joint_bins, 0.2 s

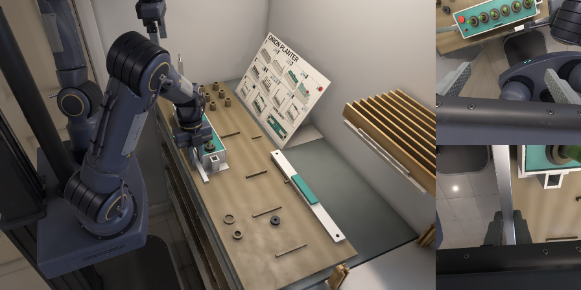R joints -35 33 0 115 -32 56 -31, 348 -68 120, 1 -21 -98, 100 0 1, 15. L joints -25 2 16 85 -17 102 16, 321 118 433, 5 -2 -100, -38 -92 0, 110. Torso joints 582. Base. Camera 144 -745 854, 28 67 -69, 93 -38 0

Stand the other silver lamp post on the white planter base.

130 113 133 122 137 143 117 1 128 128 128 128 128 128 128 255 128 128 128 128
